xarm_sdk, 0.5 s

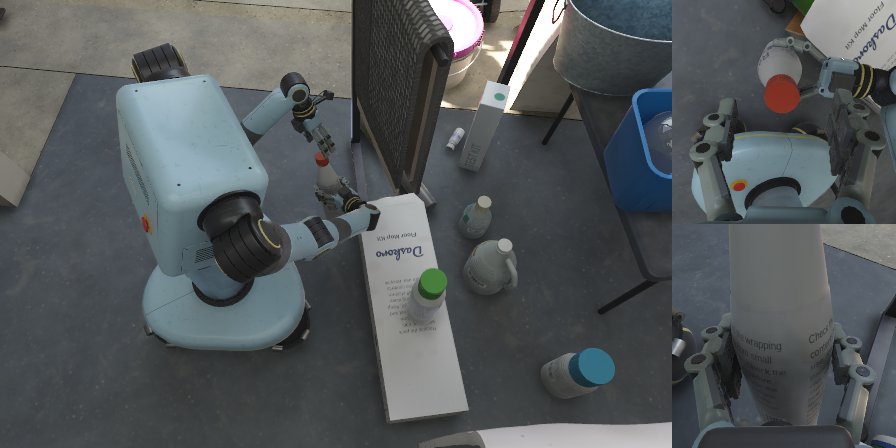R 431 127 276, -16 91 -39, 99 15 -5, 73. L 435 164 454, 12 -27 -95, 25 -92 29, 79. Camera 117 -644 1773, 17 38 -91, 88 -46 -3
right.set_servo_cartesian([431.3, 127.2, 275.8, -172.3, -66.6, 91.4])
right.set_gripper_position(595)
left.set_servo_cartesian([435.4, 164.5, 453.6, 162.9, -2.5, 16.2])
left.set_gripper_position(645)

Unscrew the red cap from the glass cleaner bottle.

right.set_servo_cartesian([431.9, 126.9, 276.7, -172.3, -66.4, 91.4])
right.set_gripper_position(519)
left.set_servo_cartesian([431.8, 154.8, 420.4, 164.6, 2.5, 16.2])
left.set_gripper_position(475)
